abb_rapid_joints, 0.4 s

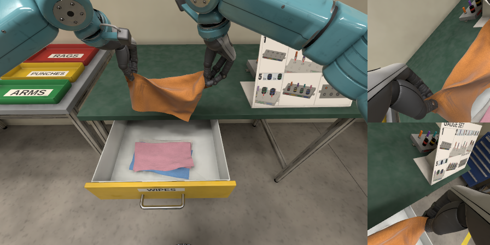R joints 107 12 -79 77 77 -115 131, 552 -69 1053, -5 30 -95, 35 -89 -30, 0, tips 15 45 124, 21 52 126, 4 45 122. L joints 96 38 -65 106 63 -91 52, 556 145 1066, 0 0 -100, -98 18 0, 0, tips 15 -41 122, 16 -56 125, 5 -55 123. Torso joints 259. Base. Head 0 49. Camera 166 0 1311, 66 0 -75, 0 -100 0
T_ROB_R: MoveAbsJ [106.8,11.9,-78.9,77.3,76.8,-115.2,130.7], vmax, fine, tool0;
T_ROB_R: g_MoveTo 0.0;
T_ROB_R: Set_thumb [14.6,44.8,124.4];
T_ROB_R: Set_index [21.5,52.0,126.2];
T_ROB_R: Set_middle [4.5,45.1,122.2];
T_ROB_L: MoveAbsJ [95.6,38.0,-64.8,106.3,62.7,-90.7,51.6], vmax, fine, tool0;
T_ROB_L: g_MoveTo 0.0;
T_ROB_L: Set_thumb [14.9,-41.4,122.5];
T_ROB_L: Set_index [16.5,-55.7,124.6];
T_ROB_L: Set_middle [4.8,-54.7,123.5];
Set_torso [259.2];
Set_base [0.0,0.0,0.0];
Set_head [0.0,48.7];

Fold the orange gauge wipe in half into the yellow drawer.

T_ROB_R: MoveAbsJ [110.6,10.2,-82.6,72.3,81.9,-114.9,128.4], vmax, fine, tool0;
T_ROB_R: Set_thumb [18.6,73.3,109.8];
T_ROB_R: Set_index [18.8,29.0,115.2];
T_ROB_R: Set_middle [4.8,41.5,120.2];
T_ROB_L: MoveAbsJ [95.6,38.0,-65.2,107.1,61.5,-92.0,54.6], vmax, fine, tool0;
T_ROB_L: Set_thumb [18.7,-63.4,112.3];
T_ROB_L: Set_index [19.5,-38.3,116.8];
T_ROB_L: Set_middle [5.0,-49.0,120.8];
